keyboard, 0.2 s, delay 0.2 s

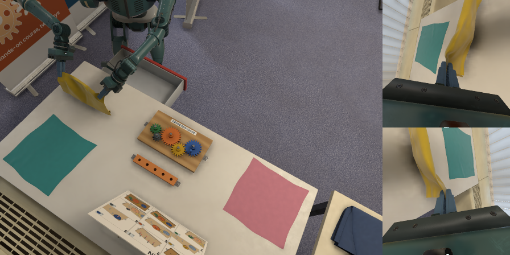R -590 1016 757, -13 67 -73, -36 -72 -59, 3. L -373 1013 634, -68 63 -37, 34 72 60, 3. Base. Camera 1955, 5 90 43, 100 -6 0

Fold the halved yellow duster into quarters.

R> d4 f11 w8 x3 L> d4 f10 w7 z2
